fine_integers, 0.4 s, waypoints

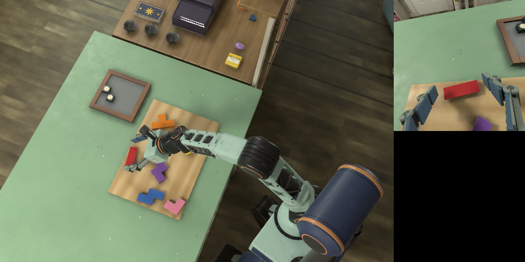R 614 166 914, 59 29 -76, 45 -89 1, 99. Base. Camera 37 650 2660, 23 -36 -90, -79 -61 4
61361,16624,91429,-27319,-6539,-10197,9900,0,0,0

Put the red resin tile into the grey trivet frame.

61275,16693,89611,-27359,-6431,-10215,9900,-9,0,0
